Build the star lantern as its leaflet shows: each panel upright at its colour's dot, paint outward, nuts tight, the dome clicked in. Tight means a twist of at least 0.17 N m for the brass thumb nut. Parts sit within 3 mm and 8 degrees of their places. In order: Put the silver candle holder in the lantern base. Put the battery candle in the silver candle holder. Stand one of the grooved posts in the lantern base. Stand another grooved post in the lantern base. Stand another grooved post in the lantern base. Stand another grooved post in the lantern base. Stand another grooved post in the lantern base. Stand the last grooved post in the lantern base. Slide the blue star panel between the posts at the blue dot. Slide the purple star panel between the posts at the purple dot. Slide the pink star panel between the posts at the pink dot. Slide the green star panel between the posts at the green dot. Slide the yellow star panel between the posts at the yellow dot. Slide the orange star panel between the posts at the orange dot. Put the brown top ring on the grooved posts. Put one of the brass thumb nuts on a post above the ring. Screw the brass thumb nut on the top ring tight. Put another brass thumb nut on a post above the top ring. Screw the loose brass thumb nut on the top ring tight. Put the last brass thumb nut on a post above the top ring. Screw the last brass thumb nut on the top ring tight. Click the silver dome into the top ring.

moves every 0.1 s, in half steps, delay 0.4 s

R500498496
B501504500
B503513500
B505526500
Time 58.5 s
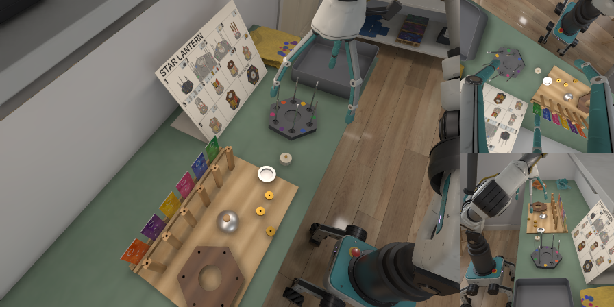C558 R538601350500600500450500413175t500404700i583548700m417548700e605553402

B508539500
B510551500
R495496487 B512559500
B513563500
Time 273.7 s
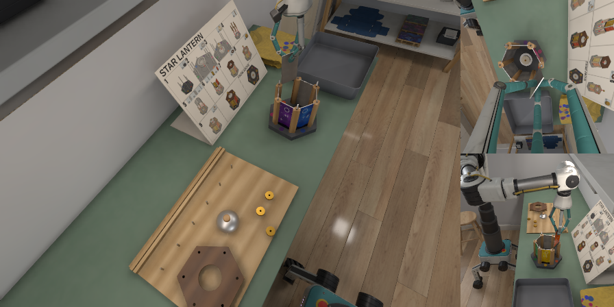C558 R531620404505600502463500593000t500494698i503503699m496503698e609558366

hold
hold
hold
R506506499499500506500
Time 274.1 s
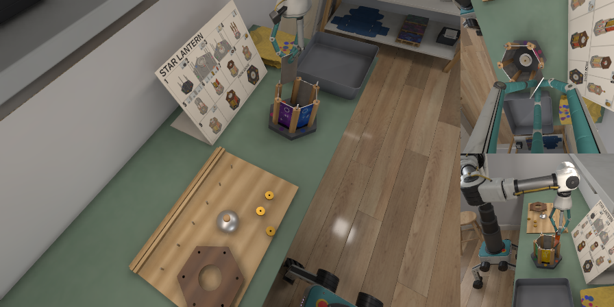C558 R531621404505600502463500593000t500494698i503503699m496503698e608558366

R512518501497500510500
R516536502497500512500
R518552502497500512500
R512574501497500510500
R506590501e512512497
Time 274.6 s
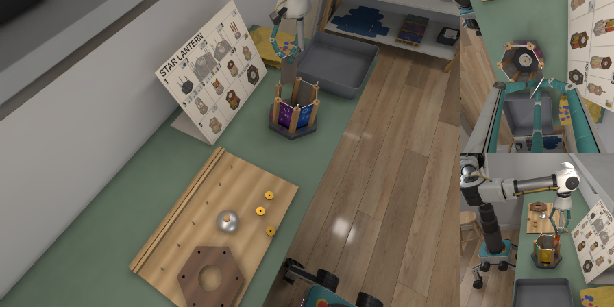C558 R531622404504600502463500593000t500494698i503503699m496503698e609558366

R502596498e502516498
R500588498
R500566496
R500544496
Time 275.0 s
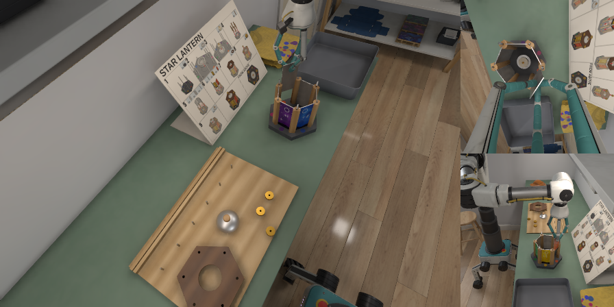C558 R533631405498600500463500593000t500494698i503503699m496503698e614560365

R500522498502498500500
hold
hold
hold
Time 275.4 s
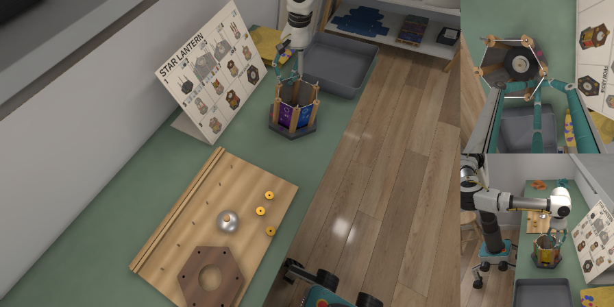C558 R533645405498600499463500593000t500494698i503503699m496503698e614562365

Rt500520491i475485486m524486487
Rt500507497i491495496m508495496
Rt500499500i501500500m499500500
Rt500499500i501500500m499500500
Rt500499500i501500500m499501500
Rt500499500i501501500m499501500
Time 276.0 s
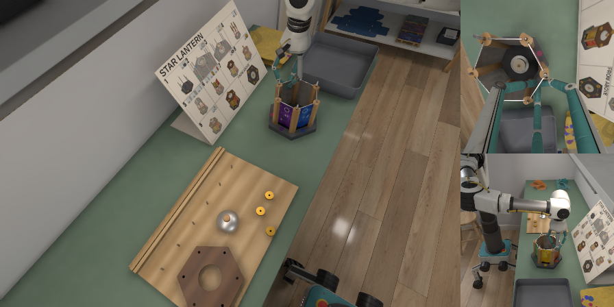C558 R533647405498600500463499593000t500494698i503503699m496503698e614563365

Rt500496500i505502500m496502500
Rt500494500i507503500
Rt500496501i505502500m496501501
Rt500499501i502500500
Rt500501500
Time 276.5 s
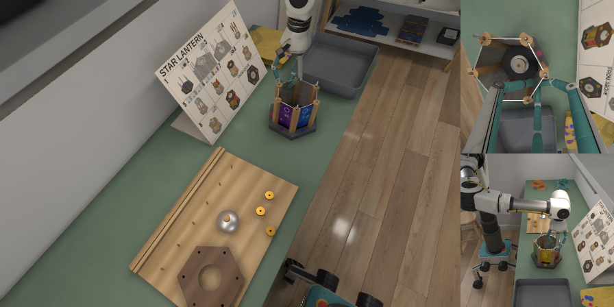C558 R533648405498600500463499593004t500491699i506505700m494505699e614563365

hold
R500496496
R500490496
R500480496
R500464496500500498500
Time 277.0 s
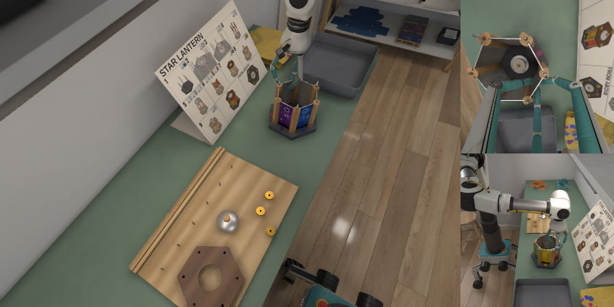C558 R533648405498600500463499593014t500487699i512507700m489507700e614563365

R500452496500500496500
R500452496
R500462496500500496500
R500476496
hold
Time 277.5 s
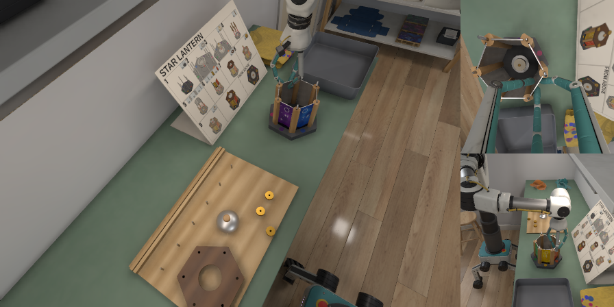C558 R533645405498600500463500593014t500487699i512507700m489506700e614563365

hold
R500496498
hold
hold
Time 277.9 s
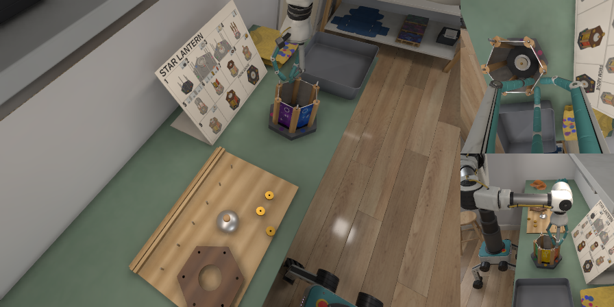C558 R533639405500600500463500593014t500487699i512507700m489506700e614561365

R500484496t500494500i505503500m495503500
R501470494t500488500i509506500m490506500
R496452484500502500500t500485500i513508500m486508500
R489446469t500484500i514508500m485508500
R479456446500504500500t500484500i515508500m485508500
R471472427500506500500t500484500i515508500m485509500
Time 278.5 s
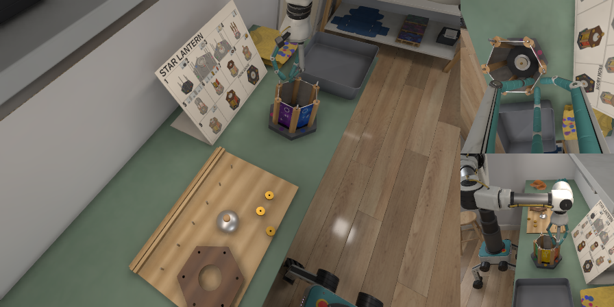C558 R533639405500600500463500593017t500485699i513507700m488507700e613561365

R466486414500508500500t500484500i515509500m485509500
R463494408500508500500t500484500i515509500m485509500
R463496408500508500500t500483500i515509500m485508500
R463496406498506500500t500483500i515508499m486508499
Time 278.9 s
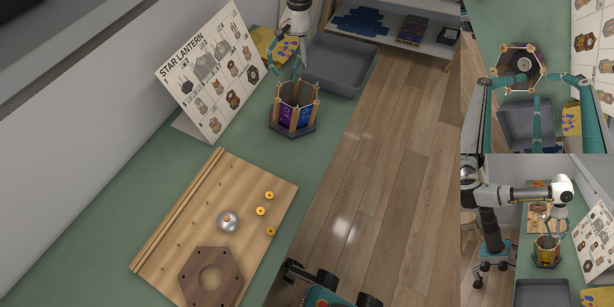C558 R531631401500600500464500593058t500464699i530518700m469517700e614560365

R463496408498506500500t500484500i515508499m486508499e482496504
R463498406498506500500t500484500i515508500m485509500e473496505
R463498408500508500500t500484500i514509500m485509500e471498505
R463498408500508500500t500487500i512507500m488507500e467504505
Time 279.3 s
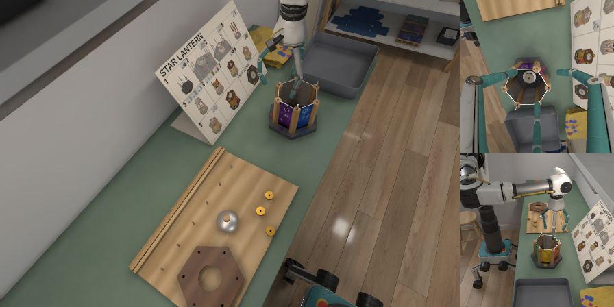C558 R526630387500600501468500595104t500441699i550529700m449529700e612560366

R463496408500508500500i507504500e463506505
R463498408498508500500e461506504
R463498408498508500500e459508504
R463498408e455508504
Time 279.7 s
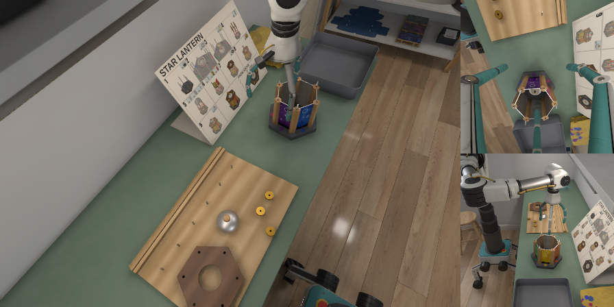C558 R520630373500600500471500596150t500419700i570540700m430541700e608560366

R463496408500506500500e452510501
R463496406500506500500
R463496406500508500500
R463498408500508500500
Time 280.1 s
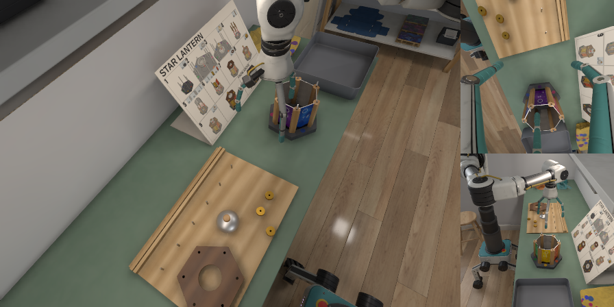C558 R513630358500600500476500597165t500411700i577545700m423544700e601561367

R463498408500508500500
R463498408500508500500
R465498408500508500500
R463498408
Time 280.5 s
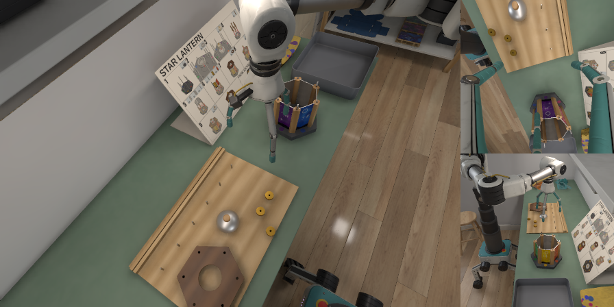C558 R507630343500600500479500598165t500411700i577545700m423544700e592562367

R463498408500506502500e429502487
R463496408500506502500
R463496408500508502500
R465498408500508500500
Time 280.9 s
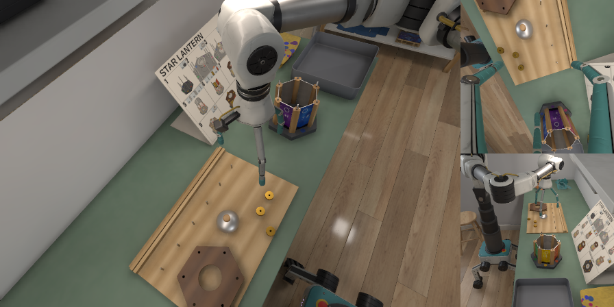C558 R501630329500600500484500599165t500411700i577545700m423544700e580564366

R463498408500508500500
R463498408500508500500
R463498408500508500500
R463498408500508500500
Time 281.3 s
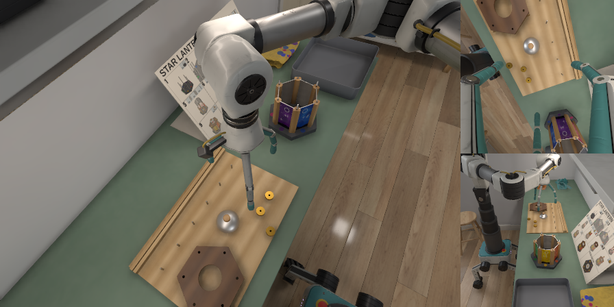C558 R495630314500600500488500599165t500411700i577544700m423544700e568564364

R463498408500506500500
R463498408500506500500
R463498408500506502500
R465498408500508502500
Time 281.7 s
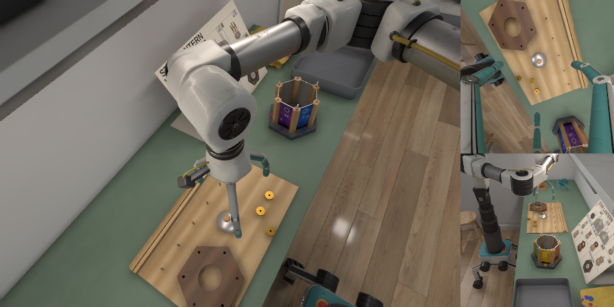C558 R489630299500600500492500600165t500411700i577545700m423544700e554565358

R465498408500508502500
R465500408500508500500
R464512410500506500500
R468528417500506500500
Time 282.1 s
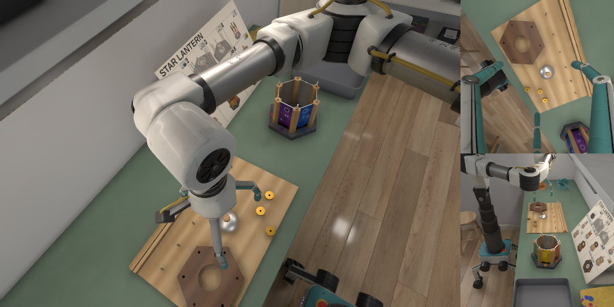C558 R483630285500600500496500600165t500411700i577544700m423544700e540566351

R476552435
R484570454498504502500
R492584475
R497592490
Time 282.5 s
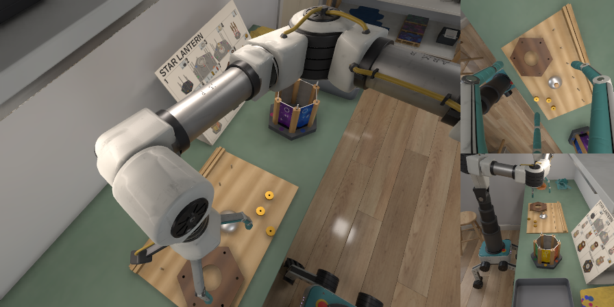C558 R477630270500600500500500600165t500411700i577544700m423544700e528567341

R498594496
R500592498
R500578496
R502558496
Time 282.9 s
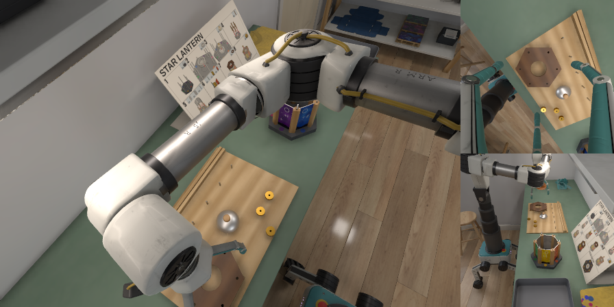C558 R474641262500600500503500600165t500411700i577544700m423544700e523573335

R502534498
hold
hold
hold
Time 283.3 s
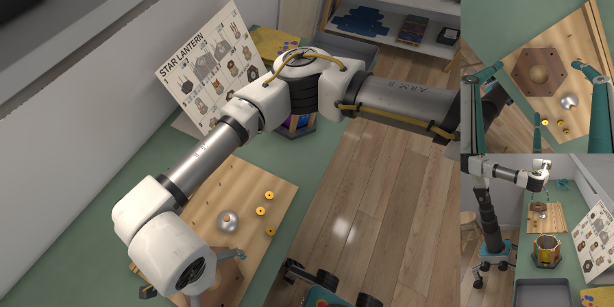C558 R473656261500600499503501600165t500411700i577544700m423544700e524580334

hold
hold
hold
hold
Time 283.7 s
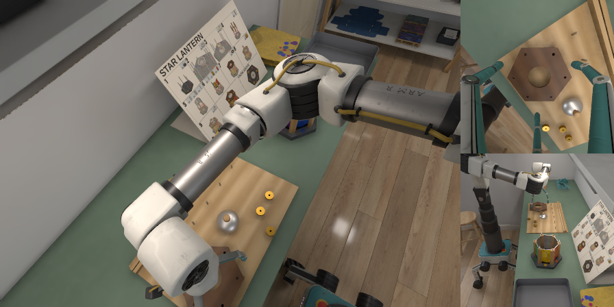C558 R473660261500600499503501600165t500411700i577544700m423544700e525582334

R496506500
R492516501502500500500
R492536501
R494550499
R496552498
R498542498
R500524498
hold
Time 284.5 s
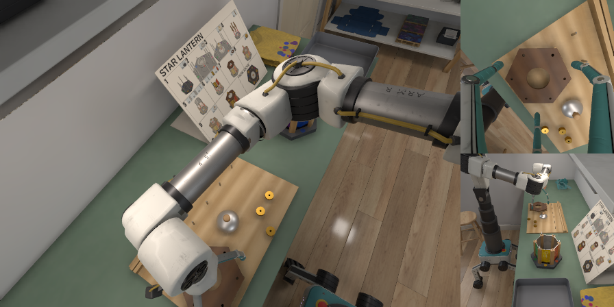C558 R472663262500600500503500600165t500411700i577544700m423544700e525583333

hold
hold
Rt500503500i498499500m502499500
Rt500505500i496498500m504498500
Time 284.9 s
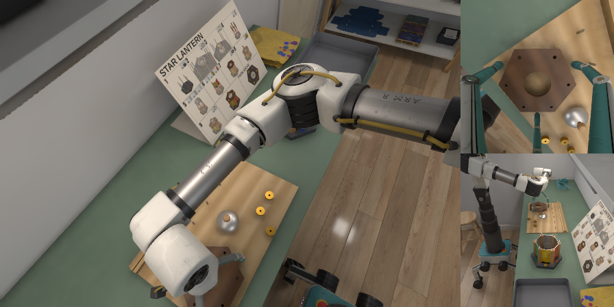C558 R472670262500600500503500600165t500411700i577544700m423544700e525587332

Rt500505500i496498500m504498500
Rt500505500i496498500m504498500
Rt500505500i496498500m504498500
Rt500505500i496498500m504498500
Rt500505500i496498500m504498500
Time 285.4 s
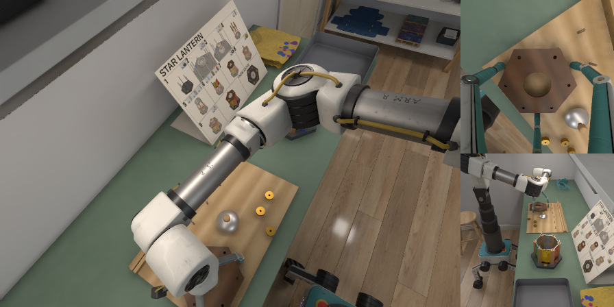C558 R472671262500600500503500600157t500416700i574543700m426543700e525587332

Rt500499500i501500500m504498500
Rt500503501i496497501m504497501
Rt500510501i487492502m511493502
Rt500518502i478488503m518489503
Rt500518501i477487502m521488502
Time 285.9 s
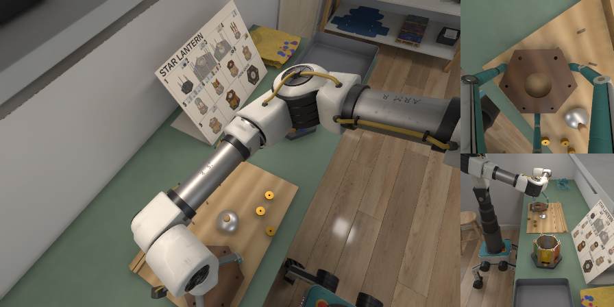C558 R472671262500600500503500600146t500422699i569541699m431540700e525587332

hold
R500486496i479486502
R502470498t500515502
R504438502
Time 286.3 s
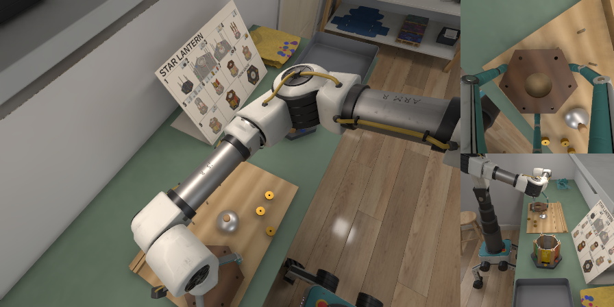C558 R472671262500600500503500600142t500424700i568540700m433539700e525587332

R509414513500502500500
R522400538500506500500
R536400566500510500500
R551404593500516498500
R560408610500518498500
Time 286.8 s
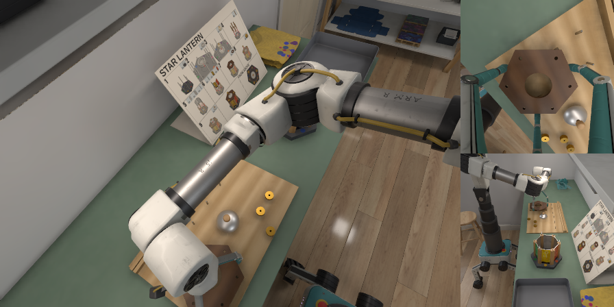C558 R472667262500600500503500600142t500424699i568540700m433539700e525585333

R567412619500520498500
R567414623500520498500
R570422627500520498500
R572432629500520498500
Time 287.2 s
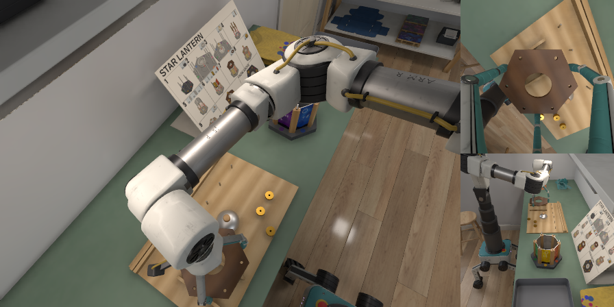C558 R476651271499600500507500600142t500424699i568540700m433539700e531577342

R575450636502522498500
R575464638502522498500e648468552
R577480640502522498500
R577490642500520498500
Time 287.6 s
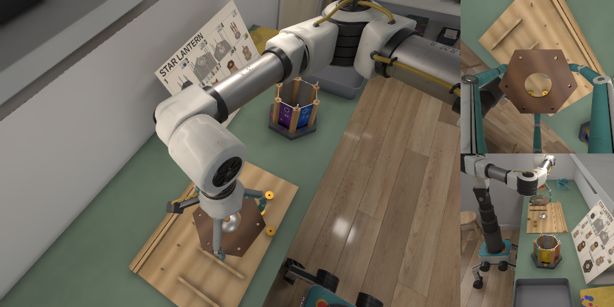C558 R487637292499600499519501598142t500424699i568540700m433539700e549569356

R579496642500520500500
R579498644500520500500
R579498644502520500500
R579498644502520498500
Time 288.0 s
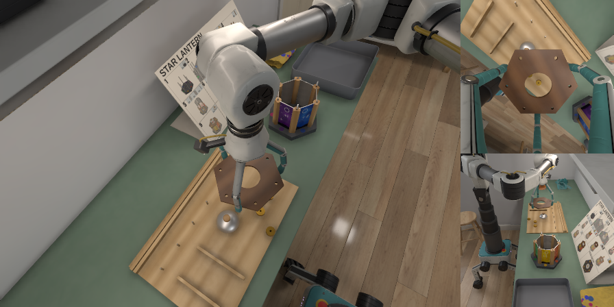C558 R499631315500600500531500595142t500424699i568540700m433539700e572564365

R579498644502520498500
R579498644502522498500
R579498642502522500500
R579498642502520500500
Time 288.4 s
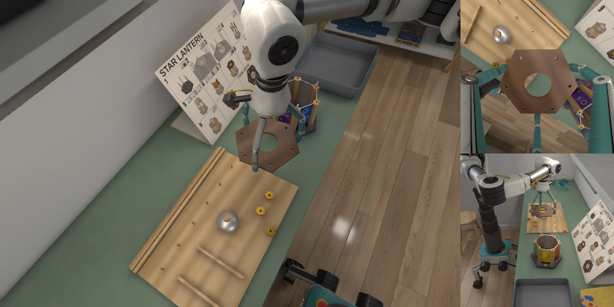C558 R512631339499600499541501591142t500424699i568540700m433539700e596563367

R575498638502520500500
R570498627502518500500
R558504604502514500500
R545512577502512500500
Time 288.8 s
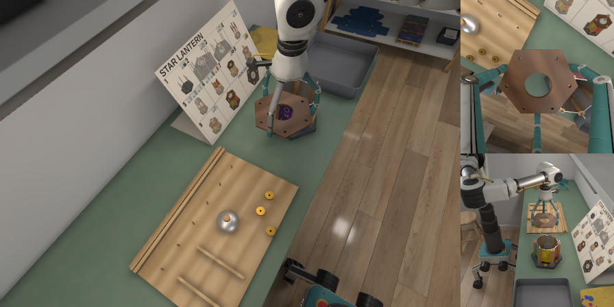C558 R524631363500600500552500586142t500424699i568540700m433539700e613561366

R528520545
R514526521
R505522507
hold
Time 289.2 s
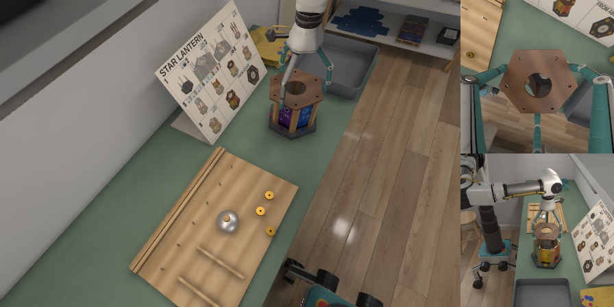C558 R535631385500600499560501580142t500424699i568540700m433539700e622559363

hold
hold
hold
R500496496
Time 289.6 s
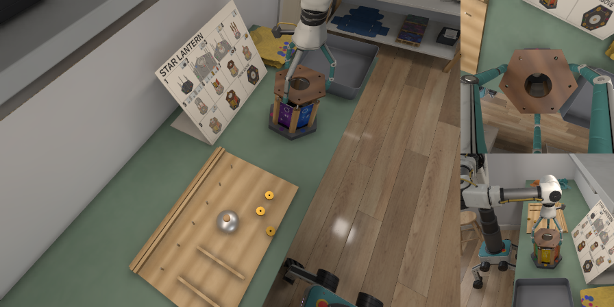C558 R539635391500600500563500578142t500424699i568540700m433539700e624560363

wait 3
R499500494498500500500
R497502492
R497504492
R499504494
R500502496
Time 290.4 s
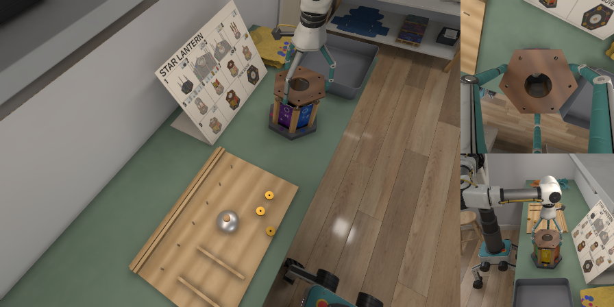C558 R539636391500600500563500578142t500424699i568540700m433539700e624560363

R500502496t500516502m521489503
R500502496
R500504496
R500506496
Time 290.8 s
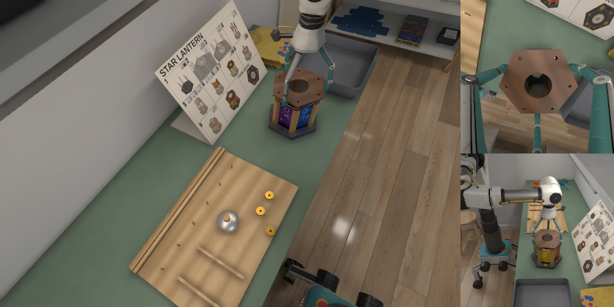C558 R538637390500600499563501578142t500424699i568540700m433539700e623560363

R500508498
hold
hold
hold
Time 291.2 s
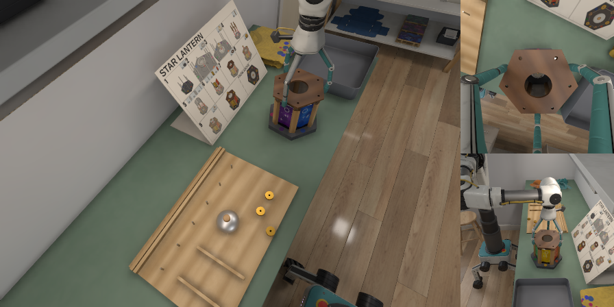C558 R538638390500600499563501578142t500424699i568540700m433539700e623560363

hold
R500500496
R502502496500502500500
R502504496
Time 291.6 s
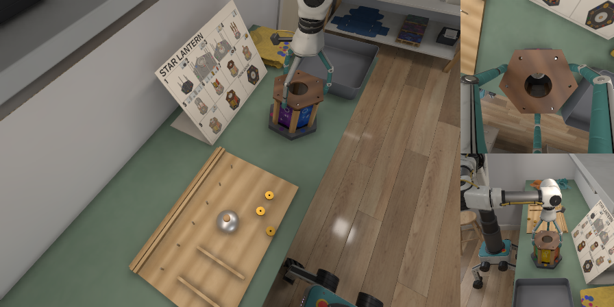C558 R538639390500600499563501578142t500424699i568540700m433539700e623561363

R502506496
hold
R500504496
R500504496
R500506496
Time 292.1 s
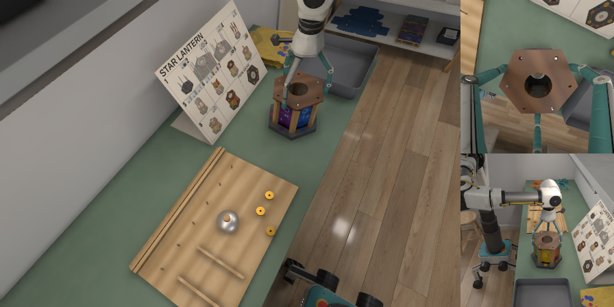C558 R538640390500600499563501577142t500424699i568540700m433539700e623561363

R500506498
R500506498
hold
hold
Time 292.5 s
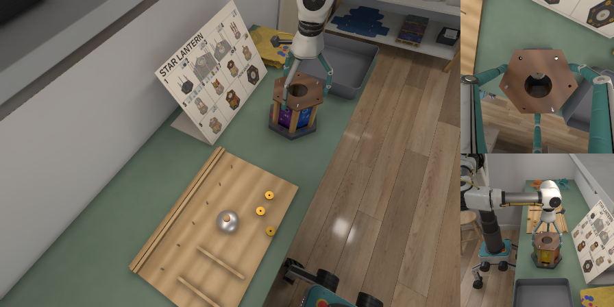C558 R538641390500600499563501577142t500424699i568540700m433539700e623561363

hold
hold
Rt500508501i489493502m510494501
Rt500499500i500500501m500500501
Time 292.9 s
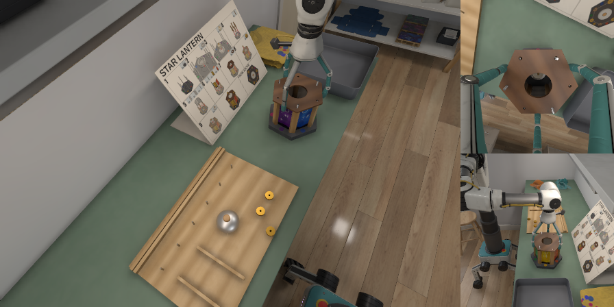C558 R538643390500600499563501577142t500424699i568540700m433539700e623561363

Ri501500500m499500500
Rt500499500i501500500m499501500
Rt500498500i501501500m499501500
Rt500498500i502501500m498501500
Rt500492500i505503500m494503500
Ri504502500m495502500
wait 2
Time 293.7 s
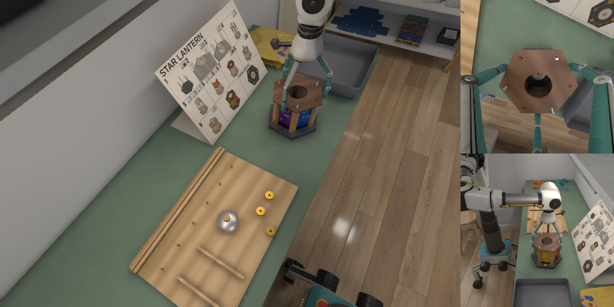C558 R538643390500600499563501577148t500421699i571541700m431541700e623561363

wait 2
R500490496
R500478496
R500464496
R502458496502500500500
R502462496
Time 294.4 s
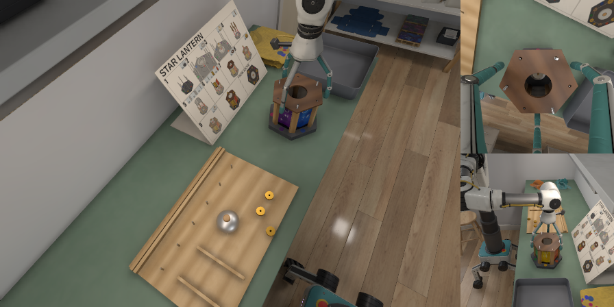C558 R538643390500600499563501577161t500413699i575544700m425544700e623561363

R500474498
hold
hold
hold
